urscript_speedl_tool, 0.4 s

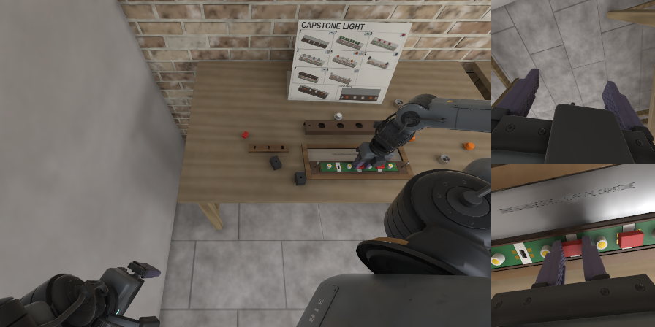R 426 701 352, 0 100 1, 100 0 1, 27. L -216 492 -46, 0 100 0, 45 0 89, 94. Base. Head -52 63. Camera 1568, 0 89 45, 100 0 0

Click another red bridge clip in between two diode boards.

speedl(in_tool([-0.010, 0.000, -0.003, -0.01, -0.02, 0.00]), a=5) # right
rq_move(255) # right
speedl(in_tool([0.000, 0.000, 0.000, 0.00, 0.00, 0.00]), a=5) # left
rq_move(0) # left
set_base([0.000, 0.000, 0.000])
set_head([0.00, 0.00])
